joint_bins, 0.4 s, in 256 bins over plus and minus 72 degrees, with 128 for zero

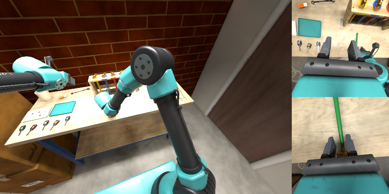R joints -32 44 119 -92 32 115, 599 73 61, 51 -1 -86, -4 -100 -1, 30. L joints -11 12 113 -49 23 36, 637 253 299, 65 -9 -75, -14 -99 0, 48. Camera 48 -27 626, 69 -23 -69, -32 -95 0

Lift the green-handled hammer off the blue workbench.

127 126 129 129 128 127 82 128 128 130 125 127 132 131
